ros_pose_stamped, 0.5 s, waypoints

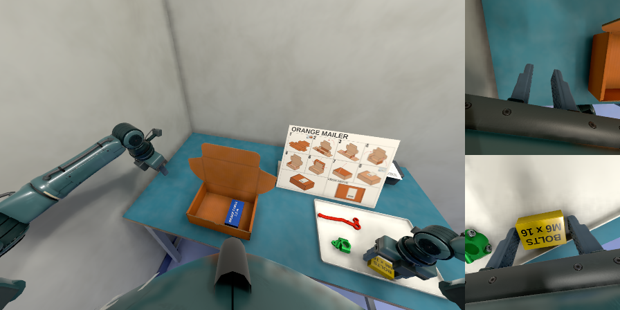R 249 -488 19, -1 1 -100, -59 -80 0, 71. L 530 281 173, 25 -7 -97, -51 -86 -7, 28. Base. Head 0 42. Camera 113 0 629, 74 0 -67, 0 -100 0
right_pose: {position: {x: 0.2490, y: -0.4885, z: 0.0194}, orientation: {x: -0.950, y: 0.313, z: 0.004, w: 0.003}}
right_gripper: {position: 0.0710}
left_pose: {position: {x: 0.5300, y: 0.2814, z: 0.1727}, orientation: {x: 0.955, y: -0.266, z: 0.130, w: 0.002}}
left_gripper: {position: 0.0277}
base: {forward: 0.0000, left: 0.0000, turn_left: 0.000}
head: {pan: 0.001, tilt: 0.732}

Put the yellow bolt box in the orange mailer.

right_pose: {position: {x: 0.2495, y: -0.4885, z: 0.0199}, orientation: {x: -0.950, y: 0.313, z: 0.004, w: 0.002}}
right_gripper: {position: 0.0635}
head: {pan: 0.003, tilt: 0.731}
